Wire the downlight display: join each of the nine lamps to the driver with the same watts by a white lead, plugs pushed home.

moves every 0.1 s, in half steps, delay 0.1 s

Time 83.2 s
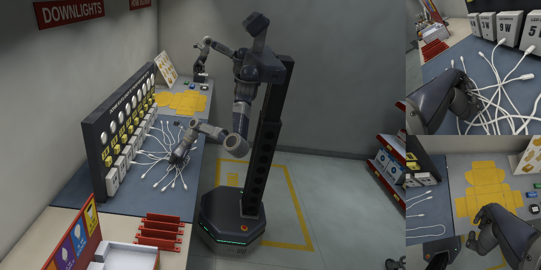C531 R508643696522582447435553555010t517529606i518565608m506543575r490541566l479539559e587614719 L478712523472595512540500592010t518470607i517435608m507456573r490459562l478460556e551653481

Lr500500502
Lr500500502l500500502
Li500501500r500500502
L502496498
L500488498r500501501l501501501
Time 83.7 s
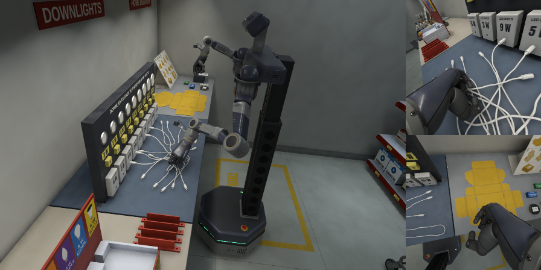C531 R508643696522582447435553555010t517529606i518565608m506543575r490541566l479539559e587614719 L478712523472595512540500592011t518472607i517434608m507457574r490459565l478460559e551653481

L498480498
L498472500500500502500i500501500
L496468500
L496468500
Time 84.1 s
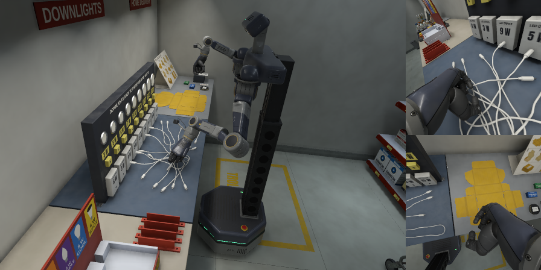C531 R508643696522582447435553555010t517529606i518565608m506543575r490541566l479539559e587614719 L477708523471595512539500592011t518472607i517435608m507457574r490460566l479461560e550652480

L488472506500504502500
L474476514502512506500e482488496
L460482521504520510500e480484494
L448488527506526512500e482486496
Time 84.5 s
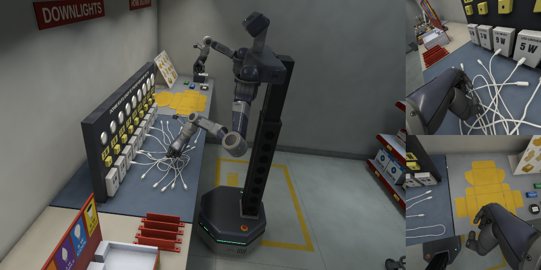C531 R508643696522582447435553555010t517529606i518565608m506543575r490541566l479539559e587614719 L472702525470594515545500589011t518471607i517435608m507457574r490460566l479461560e547650479

L444498529508524512500e480494504
L446512527508514510500e476506512
L448524527506506508500e470516522
L448530527504502508500e468522527
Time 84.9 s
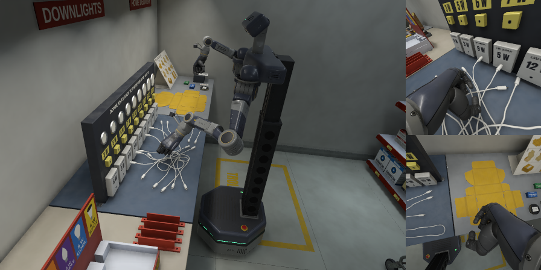C531 R508643696522582447435553555010t517529606i518565608m506543575r490541566l479539559e587614719 L460703532465591524557500582011t518471607i517435608m507457574r490460566l479461560e542651482

L456530523504502506500e472522528
L466524517504500506500e478516522
L478514512
hold
